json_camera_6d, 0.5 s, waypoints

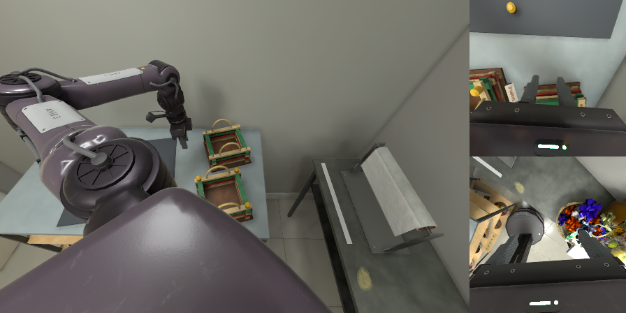R 471 274 142, 0 62 79, 64 60 -47, 110. L -204 -58 760, 0 61 79, -10 -79 61, 32. Base. Head 50 52. Camera 696, 0 -61 -79
{"right": {"position": [0.471, 0.274, 0.142], "rotation": [0.767, -0.505, 0.396, 0.642, 0.605, -0.472], "gripper": 0.110}, "left": {"position": [-0.204, -0.058, 0.760], "rotation": [-0.995, 0.080, -0.058, -0.099, -0.786, 0.611], "gripper": 0.032}, "base": [0.000, 0.000, 0.000], "head": [0.874, 0.906]}

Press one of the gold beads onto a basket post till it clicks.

{"right": {"position": [0.471, 0.274, 0.142], "rotation": [0.767, -0.504, 0.397, 0.642, 0.605, -0.472], "gripper": 0.110}, "left": {"position": [-0.315, 0.068, 0.756], "rotation": [-0.998, -0.045, 0.039, 0.060, -0.787, 0.614], "gripper": 0.032}, "base": [0.000, 0.000, 0.000], "head": [0.872, 0.906]}
